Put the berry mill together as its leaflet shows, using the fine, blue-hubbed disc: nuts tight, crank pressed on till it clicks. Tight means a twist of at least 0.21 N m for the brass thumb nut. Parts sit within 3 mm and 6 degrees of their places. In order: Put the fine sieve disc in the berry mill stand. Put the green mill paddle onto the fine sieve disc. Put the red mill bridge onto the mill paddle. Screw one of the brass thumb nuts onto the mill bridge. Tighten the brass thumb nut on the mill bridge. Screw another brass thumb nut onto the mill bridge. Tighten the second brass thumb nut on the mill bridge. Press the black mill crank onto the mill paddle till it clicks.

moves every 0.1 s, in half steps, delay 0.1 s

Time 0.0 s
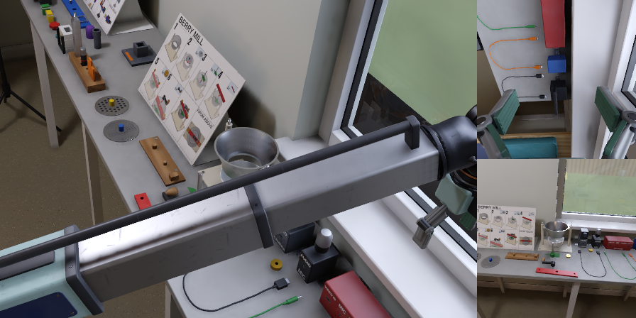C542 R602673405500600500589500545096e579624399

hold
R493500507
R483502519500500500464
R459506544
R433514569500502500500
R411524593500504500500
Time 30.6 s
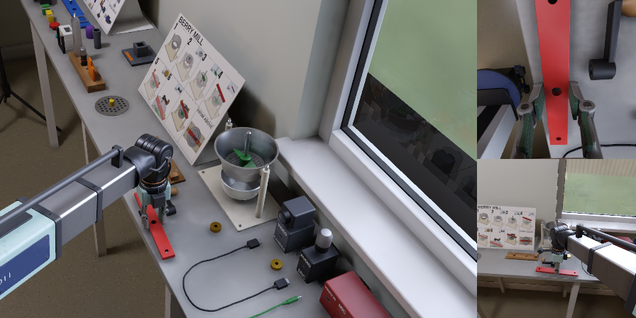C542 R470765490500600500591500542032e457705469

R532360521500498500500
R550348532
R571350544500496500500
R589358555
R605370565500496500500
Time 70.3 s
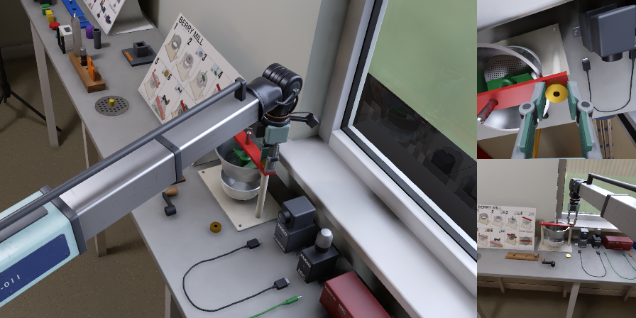C542 R538724503500600500504500400028e520669486

R498502500500654500500
R498502500500652500500
R498502500500640500500
R498502500500622500500
R498502500500598500500
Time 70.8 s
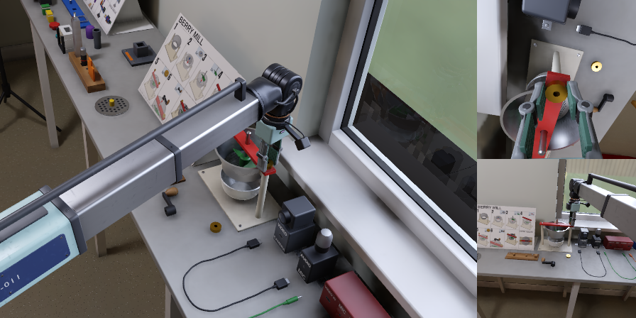C542 R538724503500600500416500446028e520669486

R498502500500576500500
R498502500500548500500
hold
hold
hold
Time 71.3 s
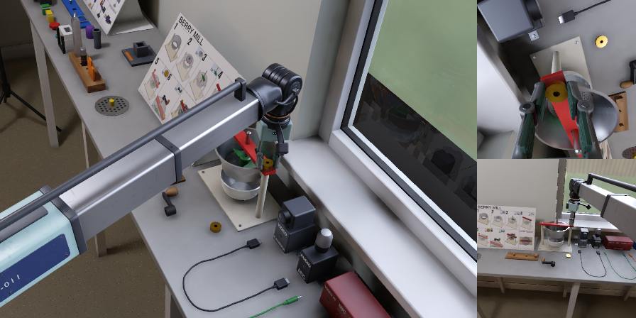C542 R538724503500600500401500484028e520669486

hold
hold
R498502500500502500518
hold
hold
hold
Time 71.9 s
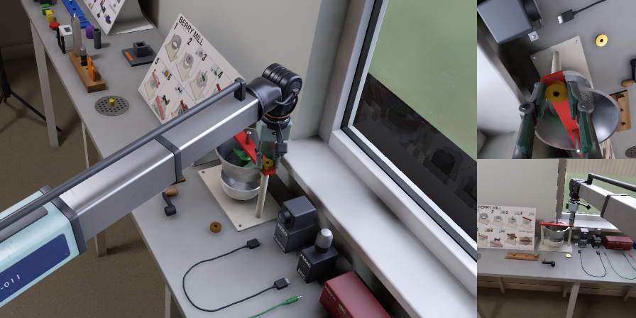C542 R538724503500600500401500485044e520669486

hold
R502498500
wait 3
R500486500
R498468500500498500500
R491436495500490500500
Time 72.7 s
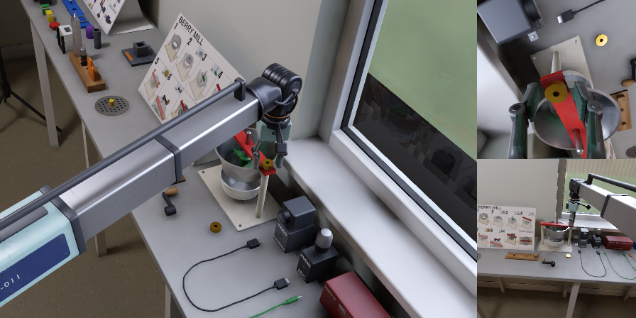C542 R538723503500600500401500485047e520667485

R478410490500474500508
R453404478500440500500
R429420466500406500500
R411462457500380500500
R407508453500368502500
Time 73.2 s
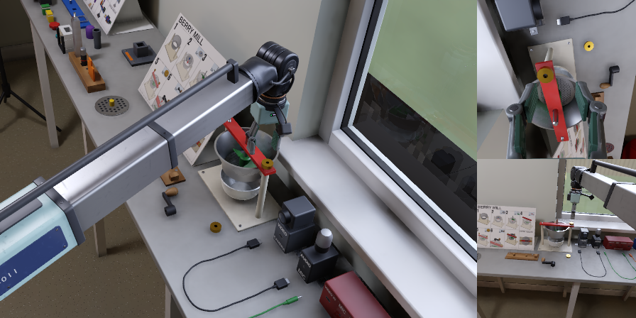C542 R530707499500600500413500451055e511654481

R414552458498362502500
R427584464498360500500
R443602474500360500500
R456614479500360500500
R467620484500358500500
